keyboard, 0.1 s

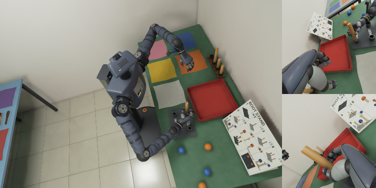R 78 1373 657, 11 -1 99, 99 -1 -12, 17, tips 17 31 124, 23 63 125, 6 62 124, -10 43 56, -22 42 51. L 103 1216 938, 1 100 0, -59 0 81, 50, tips 14 -14 124, 21 -79 126, 4 -79 125, -12 -80 122, -28 -82 110. Base. Camera 1489, -18 84 51, 98 21 0

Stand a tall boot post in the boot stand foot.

R> a1 f1 x17
